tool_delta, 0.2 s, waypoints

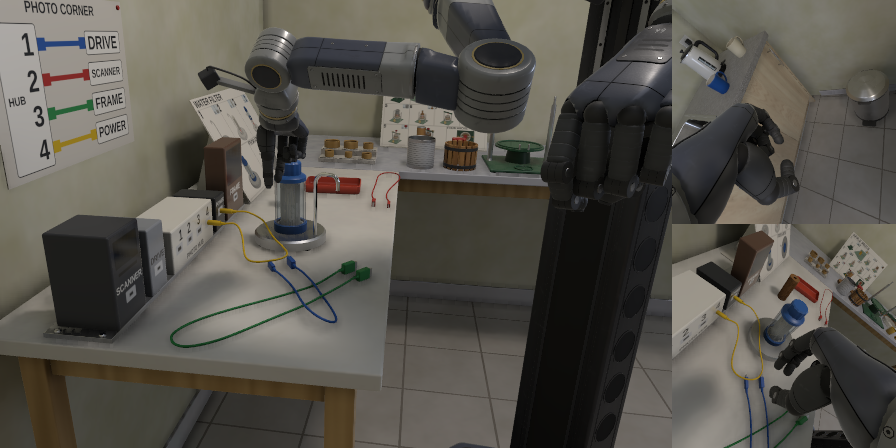R -108 240 914, -8 100 4, 10 -3 99, 21, tips 15 29 124, 24 65 126, 6 65 125, -10 41 66, -21 39 60. L 197 124 387, 0 100 0, 85 0 53, 12, tips 17 -28 107, 17 -66 108, 6 -43 74, -10 -40 66, -22 -39 60. Base. Camera 433, 1 33 94, 100 -2 0

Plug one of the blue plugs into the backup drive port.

R499504524497500525499t500500500i500500499m500500500r500499500l499500500 L500500500500500500501t500500500i500499500m500499499r500500499l501500499 B500500500
